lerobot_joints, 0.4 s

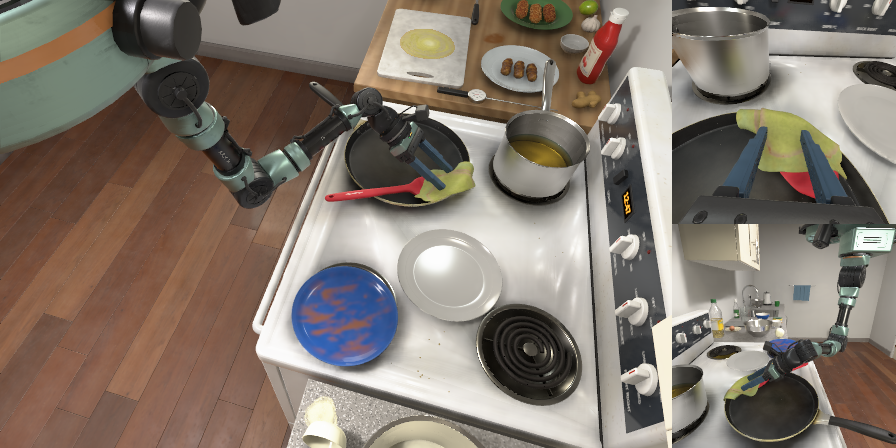R joints -50 9 0 98 -46 -77 -122, 492 259 47, 81 -13 -58, -16 -99 0, 46. Torso joints 708. Camera 435 -445 804, -15 55 -82, 96 27 0
{"j1.pos": -50.4, "j2.pos": 9.4, "j3.pos": -0.5, "j4.pos": 98.2, "j5.pos": -46.3, "j6.pos": -77.5, "j7.pos": -122.4, "grip.pos": 58, "t1.pos": 708.0}

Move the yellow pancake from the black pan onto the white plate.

{"j1.pos": -50.3, "j2.pos": 9.1, "j3.pos": -0.6, "j4.pos": 96.6, "j5.pos": -46.5, "j6.pos": -76.1, "j7.pos": -121.0, "grip.pos": 58, "t1.pos": 708.0}
